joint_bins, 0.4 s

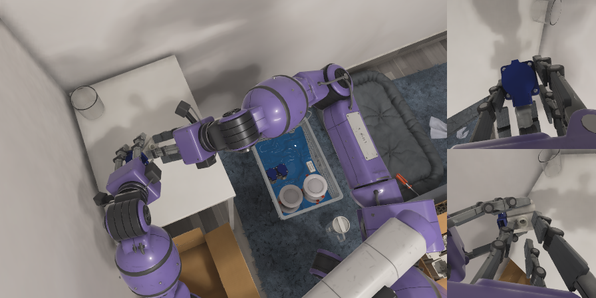R joints 125 83 -42 113 -106 80 94, 741 -144 212, 74 24 -63, -27 -75 -61, 25. L joints 119 27 -11 82 56 -96 -69, 786 -123 192, 39 -66 -64, 68 -26 69, 51. Torso joints 110. Camera 455 74 1062, 16 -31 -94, -92 -38 -3

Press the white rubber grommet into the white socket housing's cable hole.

131 133 133 132 135 133 129 50 128 128 128 128 128 128 128 73 128
